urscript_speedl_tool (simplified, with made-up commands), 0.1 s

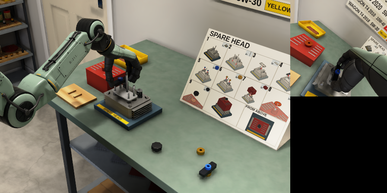R -92 659 1179, 1 100 0, 75 0 67, 59, tips 19 16 148, 27 96 150, 5 91 149, -16 88 145. Base. Camera 785, 0 53 85, 100 0 0

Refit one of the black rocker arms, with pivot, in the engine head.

speedl(in_tool([-0.005, -0.007, 0.029, 0.00, 0.00, 0.00]), a=5)
rq_move(158)
set_thumb([0.000, 0.000, 0.000])
set_index([0.005, 0.010, 0.009])
set_middle([0.000, 0.000, 0.000])
set_ring([0.000, 0.000, 0.000])
set_base([0.000, 0.000, 0.00])
